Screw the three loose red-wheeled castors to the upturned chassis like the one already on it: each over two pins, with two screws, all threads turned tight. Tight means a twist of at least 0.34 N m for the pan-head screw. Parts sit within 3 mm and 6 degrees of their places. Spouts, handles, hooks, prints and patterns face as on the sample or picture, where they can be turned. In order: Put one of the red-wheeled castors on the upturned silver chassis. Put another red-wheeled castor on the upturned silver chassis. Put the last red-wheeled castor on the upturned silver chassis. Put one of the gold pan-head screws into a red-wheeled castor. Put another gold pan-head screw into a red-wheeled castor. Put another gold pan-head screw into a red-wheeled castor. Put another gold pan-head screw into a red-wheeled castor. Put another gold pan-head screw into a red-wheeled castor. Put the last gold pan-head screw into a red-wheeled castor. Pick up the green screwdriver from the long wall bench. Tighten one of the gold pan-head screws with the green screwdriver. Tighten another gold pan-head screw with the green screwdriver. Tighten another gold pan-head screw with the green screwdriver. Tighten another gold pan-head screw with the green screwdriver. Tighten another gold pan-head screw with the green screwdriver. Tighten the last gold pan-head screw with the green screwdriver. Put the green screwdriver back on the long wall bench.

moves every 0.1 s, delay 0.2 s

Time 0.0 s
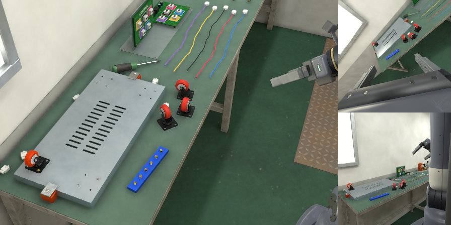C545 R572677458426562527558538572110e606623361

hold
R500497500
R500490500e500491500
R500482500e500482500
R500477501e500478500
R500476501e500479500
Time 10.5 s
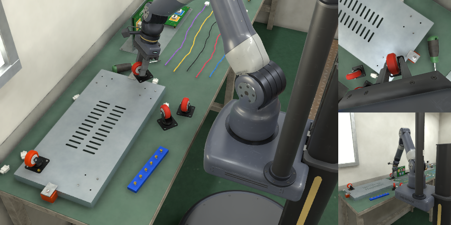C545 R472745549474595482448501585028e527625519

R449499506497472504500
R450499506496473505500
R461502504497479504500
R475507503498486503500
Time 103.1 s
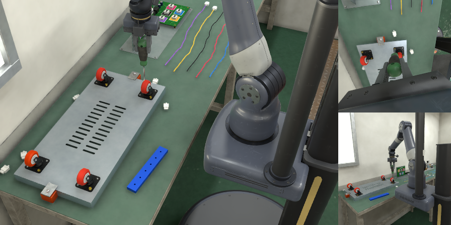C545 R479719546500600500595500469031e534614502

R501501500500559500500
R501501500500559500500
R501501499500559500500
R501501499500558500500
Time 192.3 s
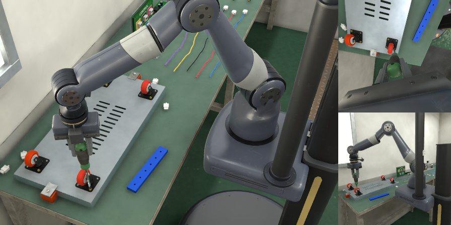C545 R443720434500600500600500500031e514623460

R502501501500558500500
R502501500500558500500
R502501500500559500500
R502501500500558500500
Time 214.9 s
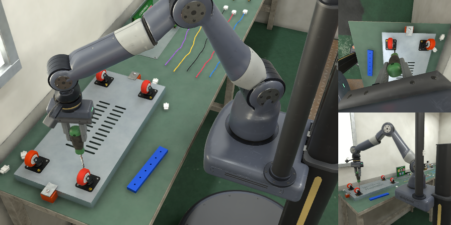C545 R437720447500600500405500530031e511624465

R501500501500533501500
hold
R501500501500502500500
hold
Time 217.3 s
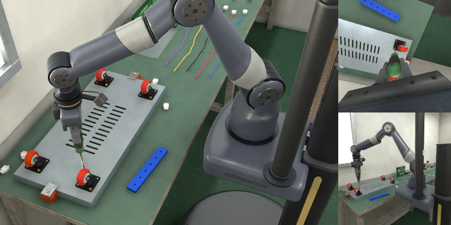C545 R438718448500600500528500404031e512623465

R500499501500443500500
R500499501500444500500
R501499501500444500500
R501499501500444500500
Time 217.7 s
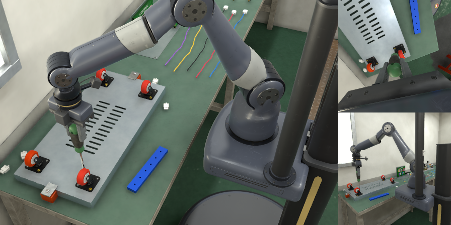C545 R437718448500600500595500469031e511624465

R501499501500444500500
R500499500500447500500
R500502500500468501500
R501505501500493501500
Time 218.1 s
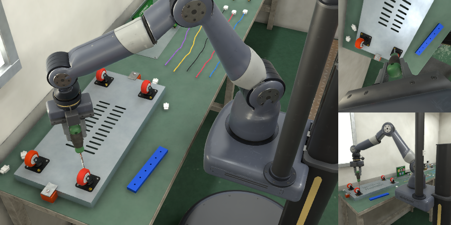C545 R437718448500600500591500542031e511624465

R502504501500522500500
R502501501500545500500
R502500501499555501500
R502500501499558501500
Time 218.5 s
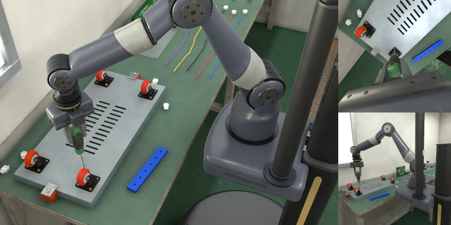C545 R437720448500600501589500546031e511624465

R501500501499557500500
R501500500499557500500
R501500500499557500500
R501500500499558500500
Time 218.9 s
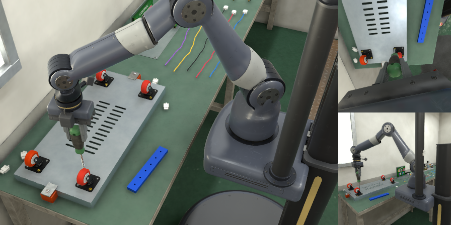C545 R438720448500600500593500462031e511624465

R501500500499557501500
R501500500499558501500
R501500500499557501500
R501500500499557501500
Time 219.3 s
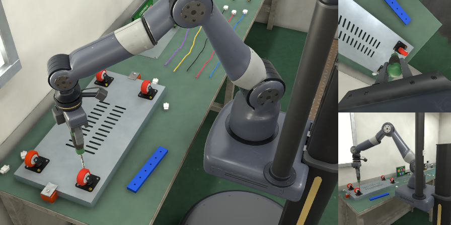C545 R438720448500600500540500408031e511624465

R501500500500558501500
R500500500500558500500
R500500500499558500500
R500500500499558501500
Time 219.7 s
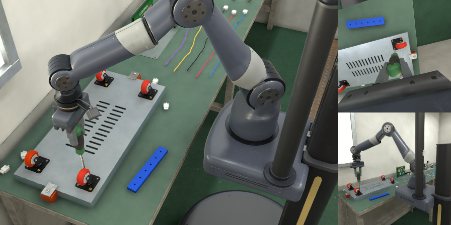C545 R438720447500600500456500410031e511624465

R501500500500557501500
R500500500500557501500
R500500501499558501500
R500500501499558501500
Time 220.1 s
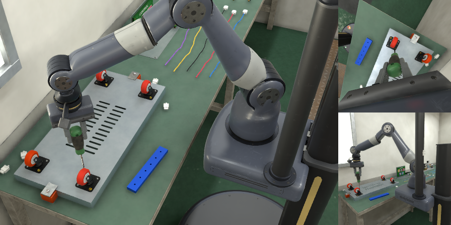C545 R438720447500600501403500476031e511624465

R500500501499558501500
R500500501500554500500
R500500501500534500500
R501500501
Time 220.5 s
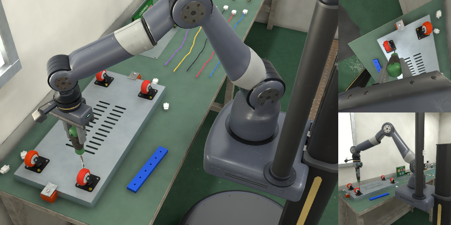C545 R437720447500600500419500558031e511624465

hold
hold
R501496501500495501500
R501493501500487501500
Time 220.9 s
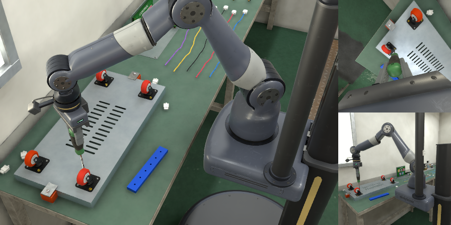C545 R437720447500600500440500580031e510624465

R501494500500470500500
R502497500500453500500
R502499501500446500500
R502498501500444500500
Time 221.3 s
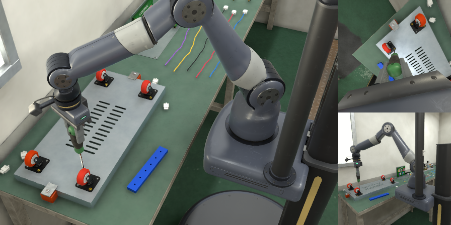C545 R437718447500600500422500563031e511624465

R502499501500444500500
R502499501500444500500
R502499501500444500500
R502499501500444500500
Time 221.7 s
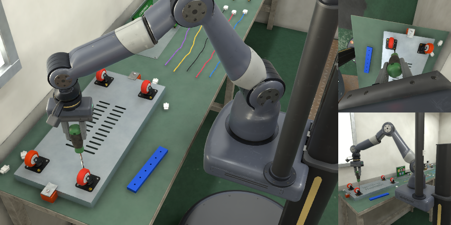C545 R438718447500600500403500474031e512624465

R501499501501444500500
R501499502501444500500
R501499502500443500500
R501499502500444500500
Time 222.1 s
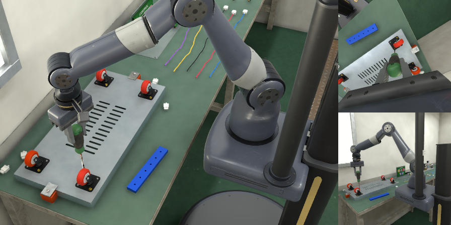C545 R438718447500600500456500410031e512624465

R501499501500443500500
R501499501500444500500
R501499501500443500500
R501498501501444500500
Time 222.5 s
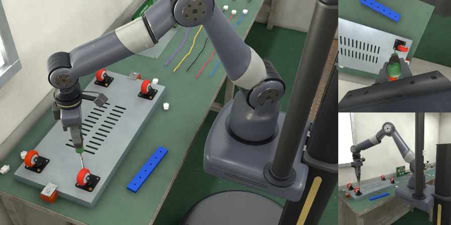C545 R438718448500600500529500404031e512624465

R500499501501444500500
R500499501500444500500
R501499501500444500500
R501499501500443500500
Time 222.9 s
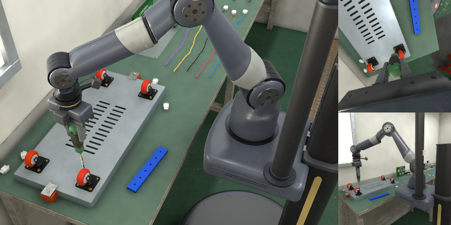C545 R437718448500600501595500469031e511624465

R501499500500444500500
R500499500500447500500
R501502501500468500500
R501506501500493500500
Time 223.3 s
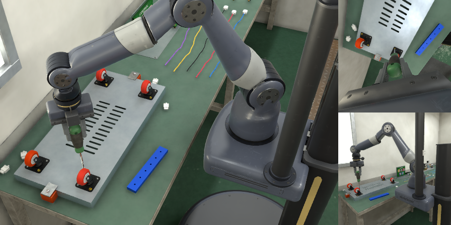C545 R437718448500600500591500542031e511624465

R501504501500522500500
R502501501500545501500
R502500501500556501500
R502500501499557500500
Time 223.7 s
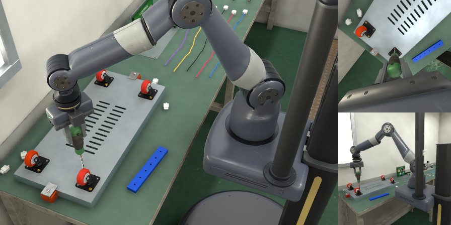C545 R437720448500600500584500555031e510624465

R501500501499557500500
R502500501499558500500
R502500500500558500500
R501500500500558500500
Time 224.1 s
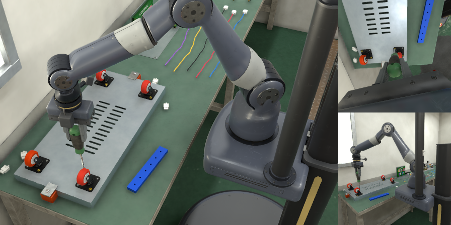C545 R438720448500600500596500472031e511624465

R501500500499557500500
R501500500499558501500
R502500500500559501500
R501500500500558501500
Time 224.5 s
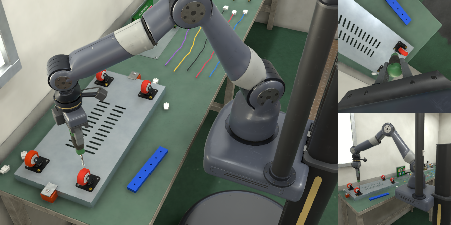C545 R438720448500600500531500405031e511624465

R501500500499558501500
R500500500499557501500
R500500500499558500500
R500500500499557500500
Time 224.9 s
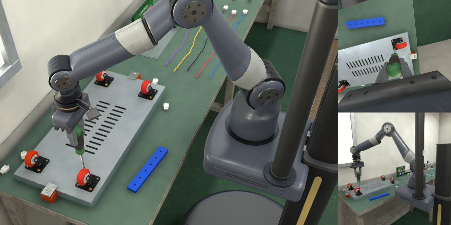C545 R438720447500600501456501410031e511624465

R500500500500558501500
R501500500500557501500
R500500501499558501500
R500500501499557501500
